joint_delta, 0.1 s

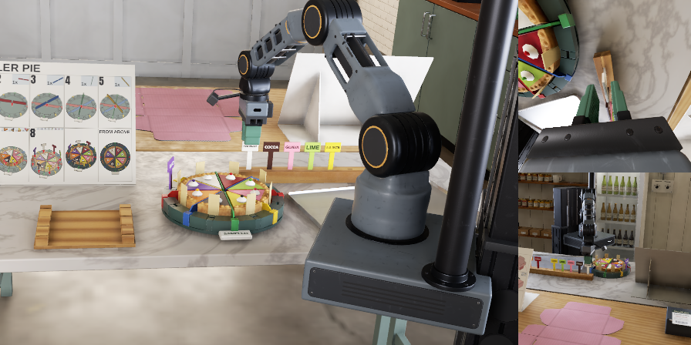R joints 47 50 74 0 56 -74, 443 -410 116, 0 0 -100, 45 -89 0, 22. Torso joints 524. Base. Camera 0 1353 721, 21 -91 -36, -96 -26 8

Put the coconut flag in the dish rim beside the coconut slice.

R500513502500486500492 B500500500
